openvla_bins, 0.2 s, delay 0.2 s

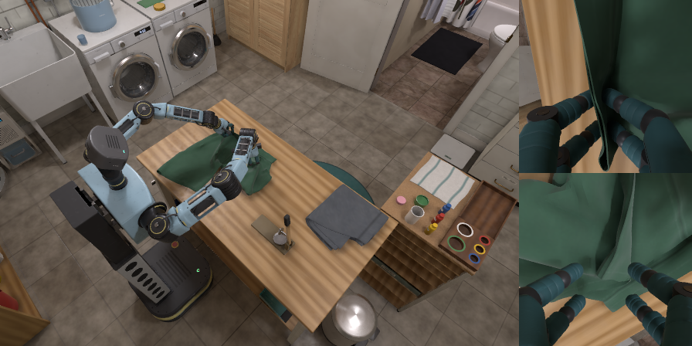R -34 -77 1561, 8 40 91, -21 -89 41, 42, tips 18 -29 131, 19 29 131, -19 29 131, -19 -29 131. L -175 -239 1740, 37 15 91, -59 80 11, 0, tips 20 3 132, 19 -12 132, -19 -7 132, -19 8 132. Base. Camera 1334, 1 -57 -82

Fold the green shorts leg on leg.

126 128 131 131 135 143 97 128 128 128 128 128 128 128 128 128 128 128 128 128 128 128 128 128 128 1 128 128 128 128 128 128 128 128 128 128 128 128 128 128 128
